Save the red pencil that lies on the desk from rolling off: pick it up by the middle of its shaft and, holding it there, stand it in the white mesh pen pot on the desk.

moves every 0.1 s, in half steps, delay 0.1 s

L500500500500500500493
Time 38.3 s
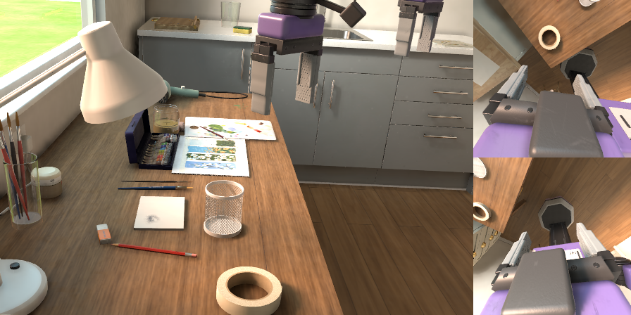C522 R592538508500600500569500573094e665499546 L518548426500600500569500572094e600484437

L493510505500498502500
L478524512503494508493
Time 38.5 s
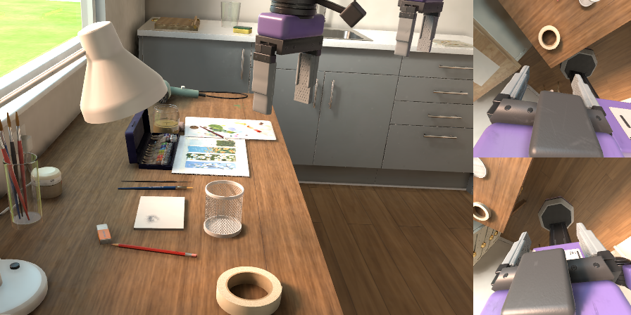C522 R592538508500600500569500573094e665499546 L518548426500600500569500573087e600484437

L462546523506490511500
L445562532509484517492
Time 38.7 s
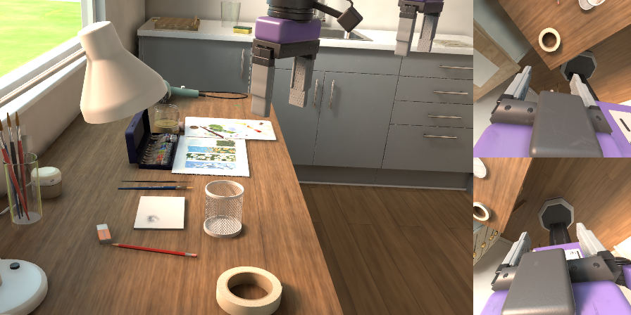C522 R592538508500600500569500573094e665499546 L516550427498600501567501574080e600485438

L434578540510482521500
L427588546511478525493e457518532
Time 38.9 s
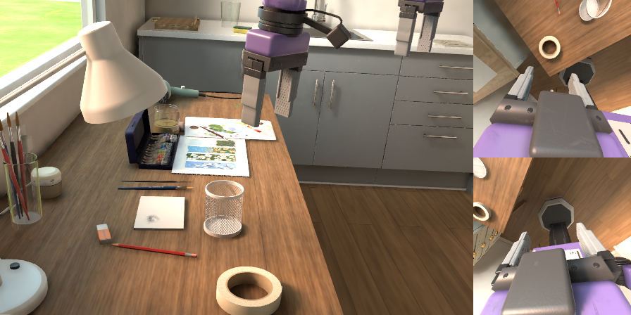C522 R592538508500600500569500573094e665499546 L511556430493600503564502577072e597485439

L423594546513478526500e451522535
L423596546513476526493
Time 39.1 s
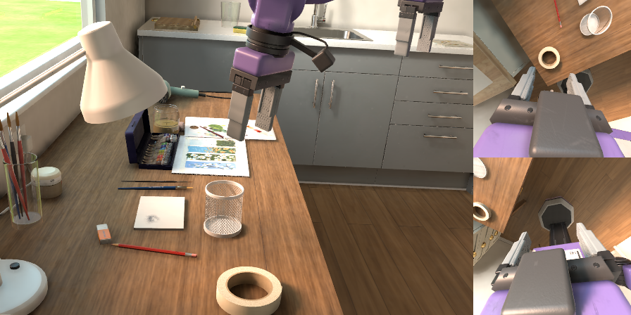C522 R592538508500600500569500573094e665499546 L505563434486599506559503581065e593486441

L423596546513476526500
L423598546513476526493
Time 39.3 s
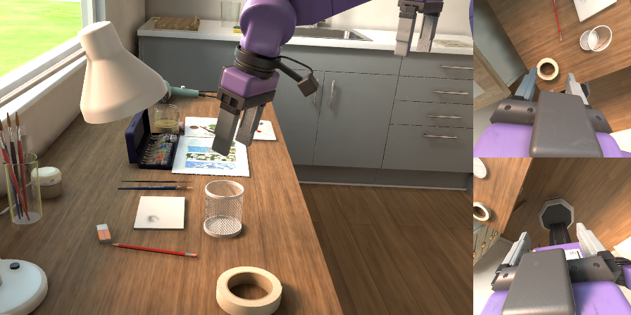C522 R592538508500600500569500573094e665499546 L498571438479597508553504585058e589489444

L423598544513476528500
L425600544513476528493
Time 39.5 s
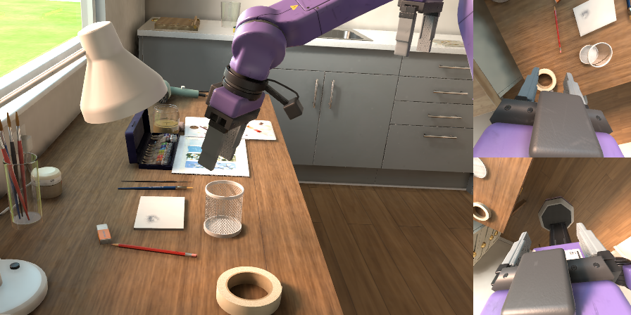C522 R592538508500600500569500573094e665499546 L491580442471595510547505588051e584491446

L426600542511476528500e431538514
L428602541511478526493e426542509
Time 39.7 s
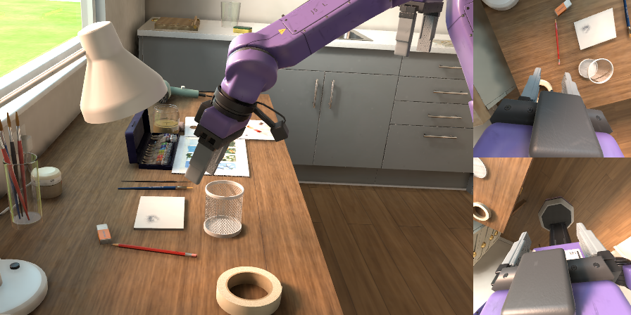C522 R592538508500600500569500573094e665499546 L485588446463592511540505591044e578494448

L430602539513478526500e420544496
L432604539513478526493e409542470
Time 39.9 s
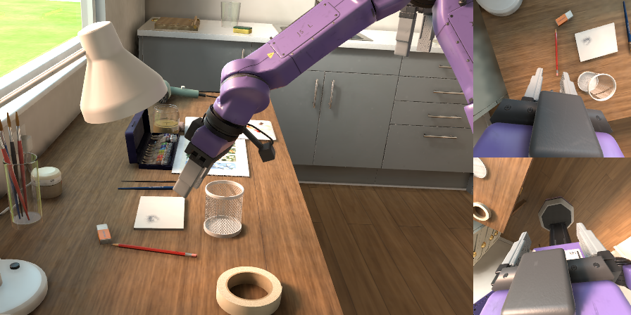C522 R592538508500600500569500573094e665499546 L479597449456589511534505594037e572497449

L437606532513476526500
L442606529511476525500e373550369
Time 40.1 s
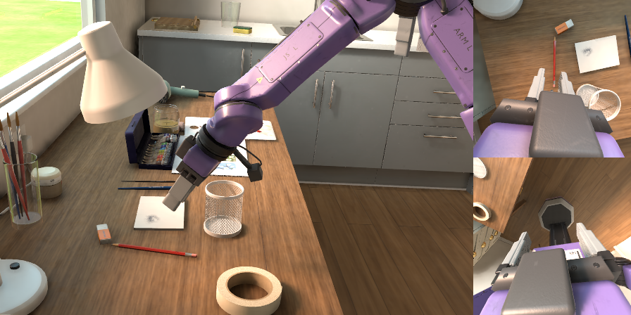C522 R592538508500600500569500573094e665499546 L473606453449585512528503596030e565501448

L449596523510478523500e377566358
L455584520509484519500e398578386
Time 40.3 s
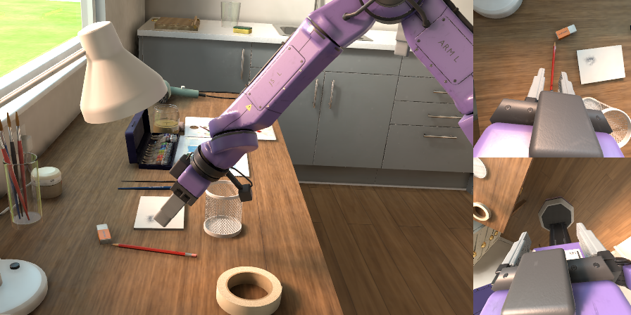C522 R592538508500600500569500573094e665499546 L469616455443582510521502598030e555505440

L462568515509490515500e428574430
L474550511e455558463
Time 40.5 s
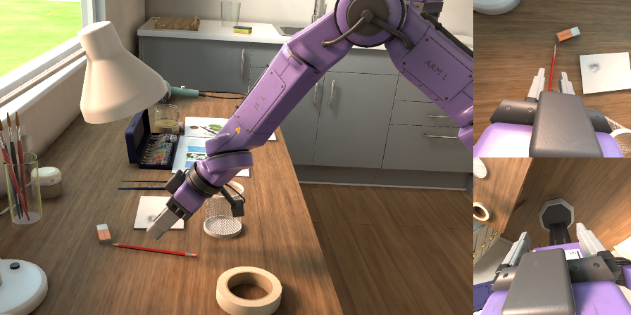C522 R592538507500600500569500573094e665499546 L465623456439578509516501599030e545511429

L485534507e474538482
Le488520492
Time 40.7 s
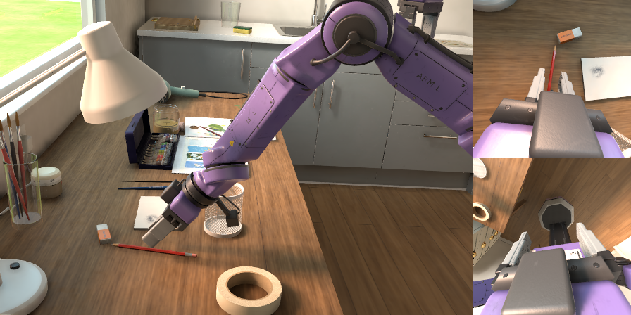C522 R592538508500600500569500573094e665499546 L463627457437577509515500599030e541517426

L498506500500500500500
hold
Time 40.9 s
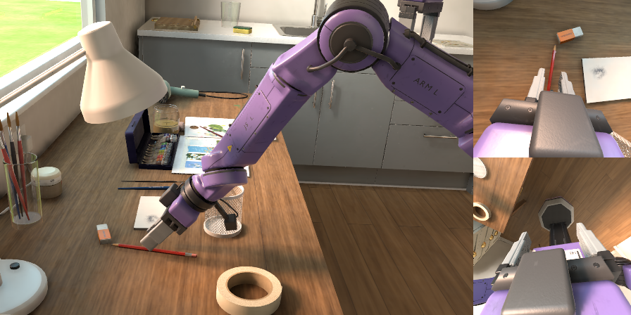C522 R592538508500600500569500573094e665499546 L462629457436577510515500599030e540519425

L500500500
hold
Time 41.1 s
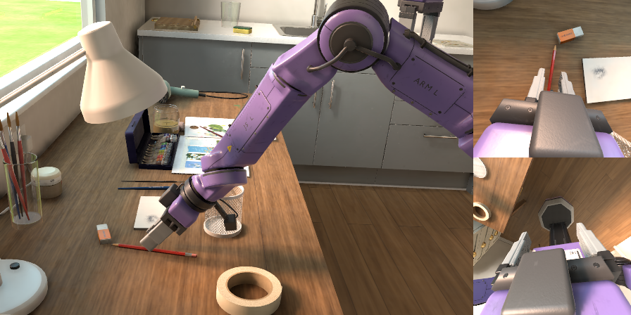C522 R592538508500600500569500573094e665499546 L462629457437577510515500599030e540519426

hold
L500504500
L500508500
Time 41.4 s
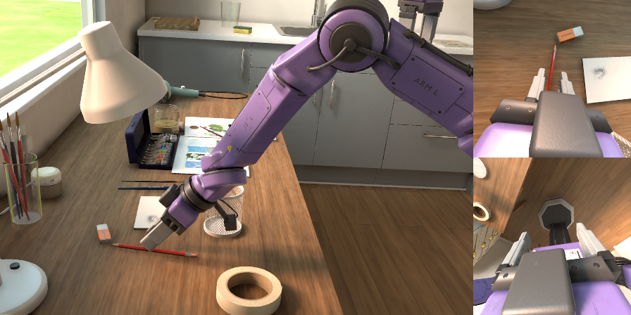C522 R592538508500600500569500573094e665499546 L462629457437577509515500599030e540519426

L498512500
L498512500500502500500
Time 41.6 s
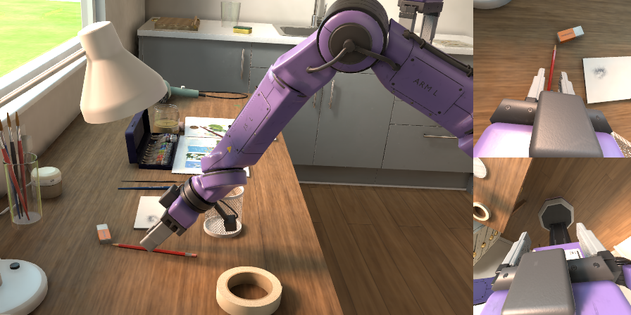C522 R592538508500600500569500573094e665499546 L462629457437577509515500599030e539520426

L500512500
L500510500
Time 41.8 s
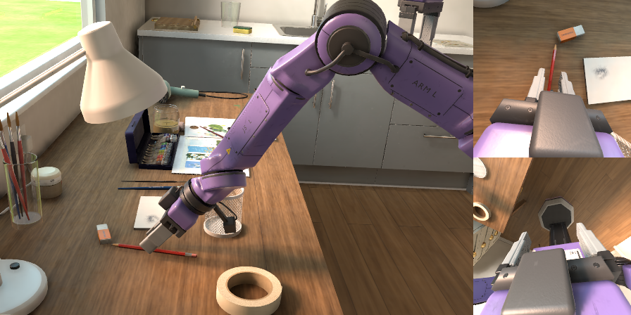C522 R592538508500600500569500573094e665499546 L462630457437577510515500599030e539520425

L500508500
L500508500
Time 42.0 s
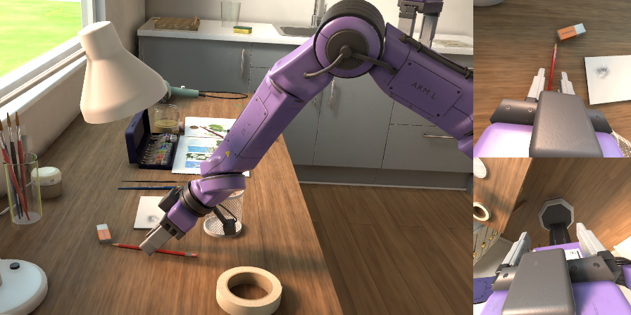C522 R592538508500600500569500573094e665499546 L462631457437577510516500599030e538521425

L500508500
L500508500
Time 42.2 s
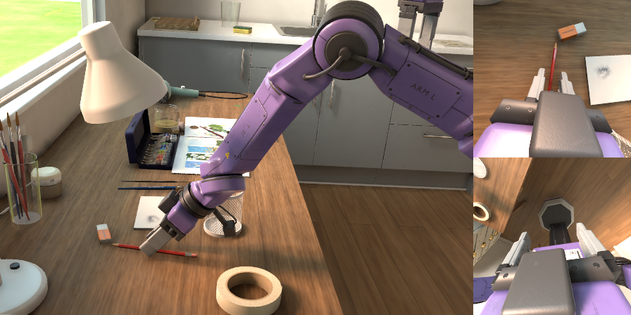C522 R592538508500600500569500573094e665499546 L462632457437577510516500599030e538522425

L500510500
L500500500
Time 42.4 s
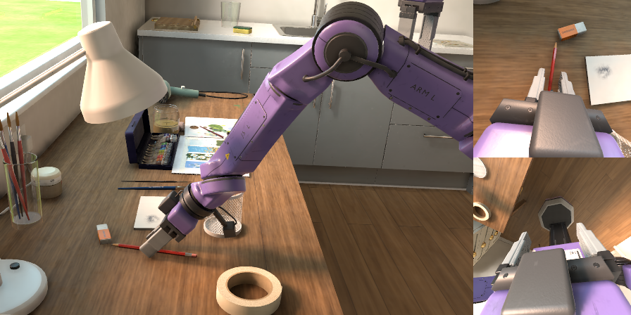C522 R592538508500600500569500573094e665499546 L462632457436577510516500599030e538522425

hold
hold
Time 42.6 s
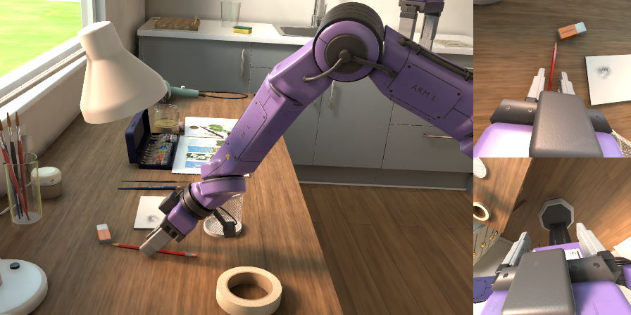C522 R592538508500600500569500573094e665499546 L462632457436576510516500599030e538522425

hold
hold
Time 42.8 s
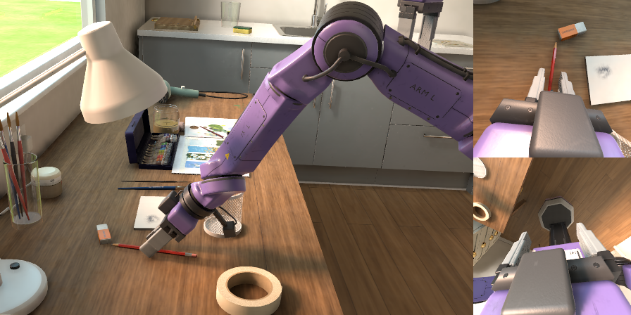C522 R592538508500600500569500573094e665499546 L462632457437577510516500599030e538522425

hold
hold
L500500500500500500470
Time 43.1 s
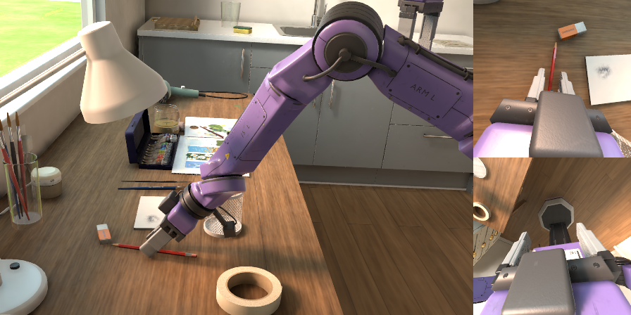C522 R592538508500600500569500573094e665499546 L462632457437577510516500599030e538522425

hold
hold
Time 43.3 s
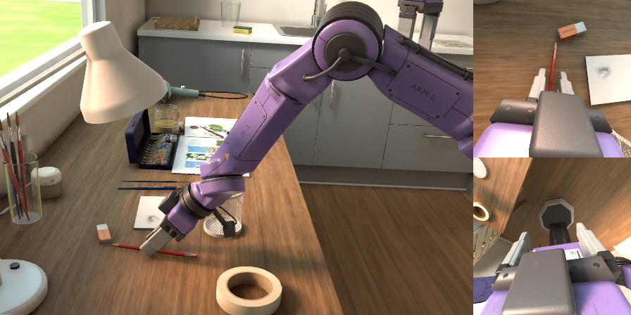C522 R592538508500600500569500573094e665499546 L462632457437577510516500599013e538522425

hold
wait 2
L500482500
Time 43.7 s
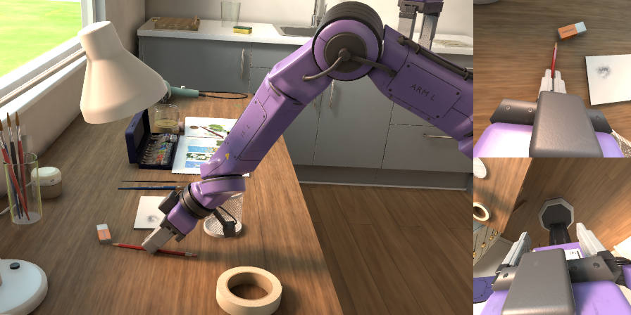C522 R592538508500600500569500573094e665499546 L462632457437577510516500599006e538522425

L502464500497504496500
L504452501490510488500e550454586
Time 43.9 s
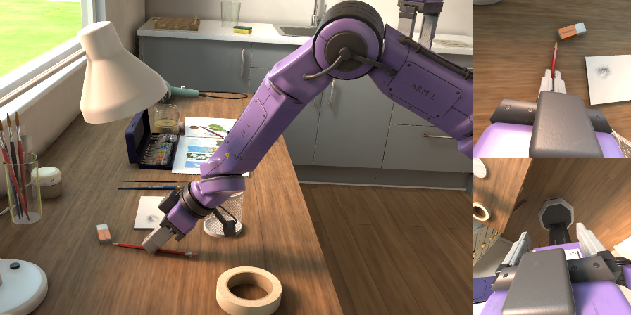C522 R592538508500600500569500573094e665499546 L462631457437577510516500599006e538522425

L507444503485518482500e579464658
L504430511482524479500e600488693
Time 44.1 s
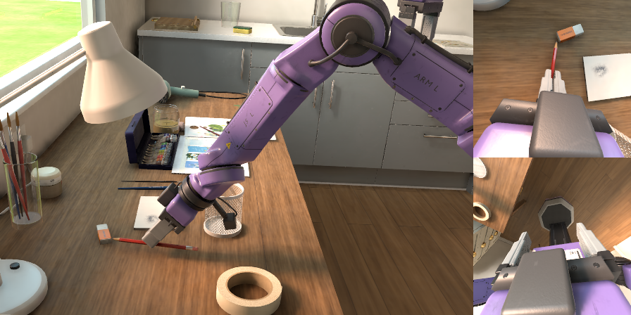C522 R592538507500600500569500573094e665499546 L462627457440580510519502598006e541518429

L510412523477532472500
L521398527471538463500
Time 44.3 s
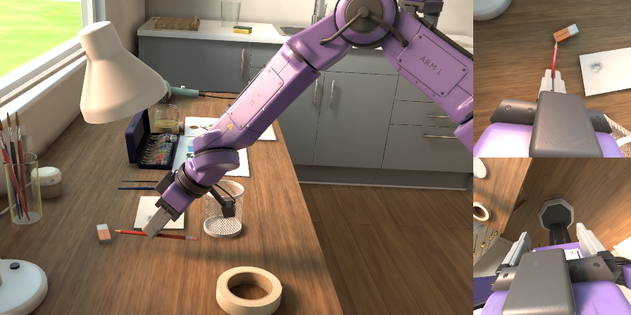C522 R592538508500600500569500573094e665499546 L463622458446583510527506596006e548515444

L535394524464542456500
L545396522461544454500
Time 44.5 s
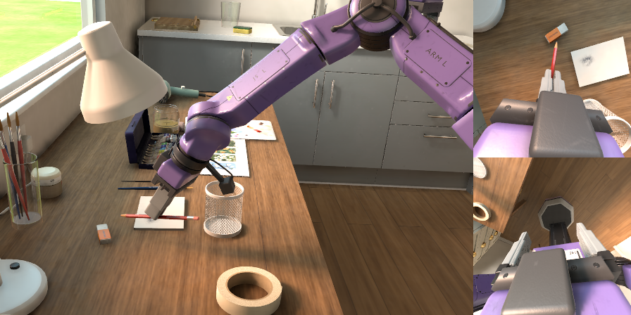C522 R592538508500600500569500573094e665499546 L464613461456590509539510592006e556516456

L555402525461544454500
L565410531461544454500e518492509
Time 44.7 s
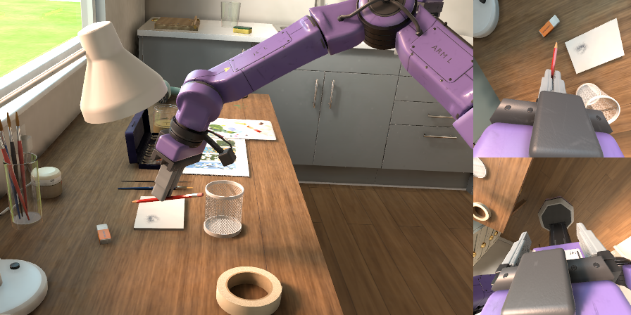C522 R592538508500600500569500573094e665499546 L468604463469595504552513584006e560515459

L576420537461544454500e514496510
L583428542461546454500e512502512
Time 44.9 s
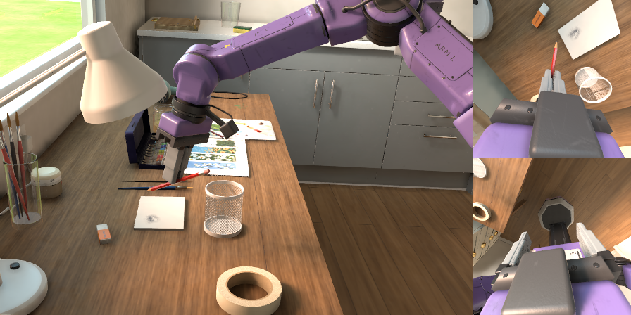C522 R592538508500600500569500573094e665499546 L474597466482598497564514575006e562514460

L592444548461546454500e513504514
L598460549463546454500e511510518
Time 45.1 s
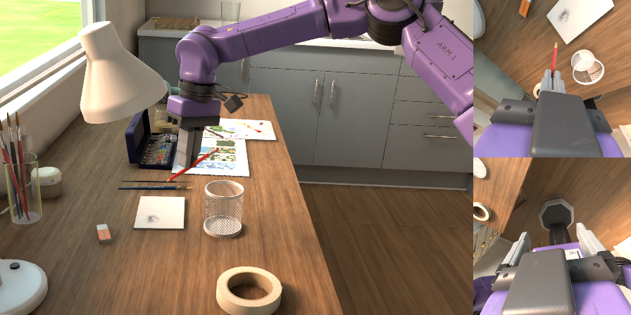C522 R592538508500600500569500573094e665499546 L481591469494599488575513564006e563514461

L594480546466540457500
L582494540471534465500
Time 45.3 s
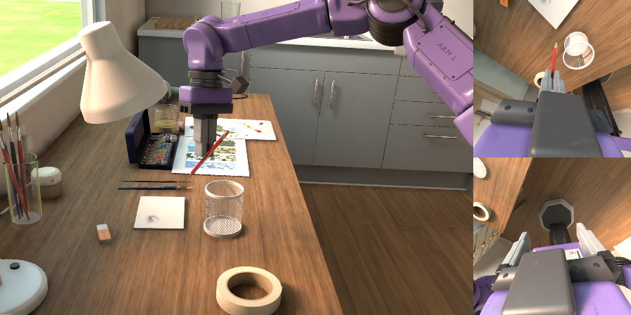C522 R592538508500600500569500573094e665499546 L489588474504597477585509553006e565514462

L560506530479526473500
L540510521486518480500
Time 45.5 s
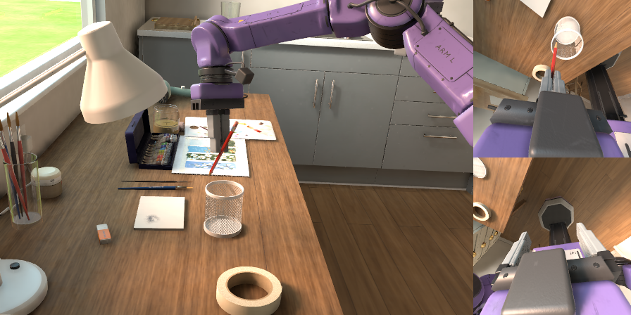C522 R592538508500600500569500573094e665499546 L496587477511594469590504544006e566516464

L522508510
hold
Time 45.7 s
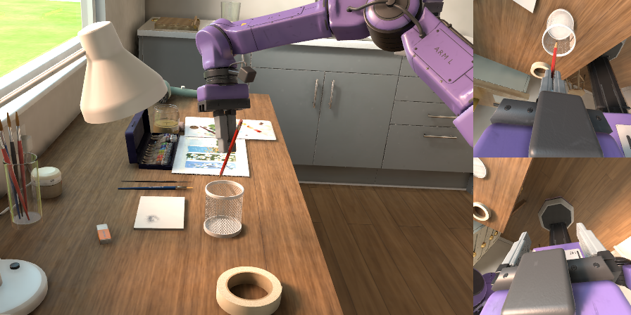C522 R592538508500600500569500573094e665499546 L499588479514592465592501539006e566517465

L504502501
hold
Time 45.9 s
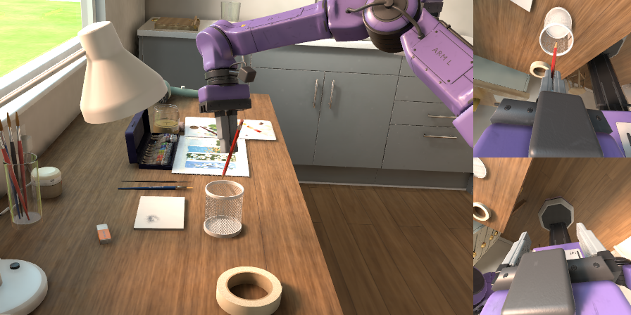C522 R592538508500600500569500573094e665499546 L499588479515592464592500538006e566517465

hold
L500504500
L500518502
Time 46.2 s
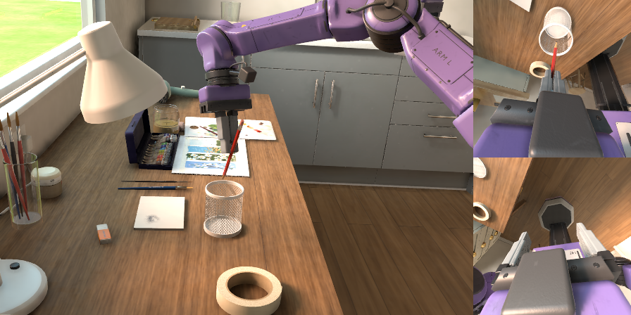C522 R592538508500600500569500573094e665499546 L500589479515592464592500538006e566517465

L498538502
L499564504
